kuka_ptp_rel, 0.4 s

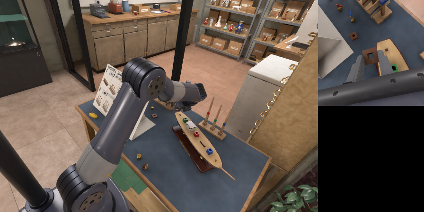R joints 2 43 71 39 58 93, 637 94 934, 24 52 -82, 91 -42 1, 31. Torso joints 438. Base. Camera 18 -305 1506, 59 52 -62, 70 -71 8

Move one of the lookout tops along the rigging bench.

PTP_REL {A1 2.39, A2 -2.61, A3 19.39, A4 8.15, A5 -9.86, A6 -17.14}
GRIP(0.5)
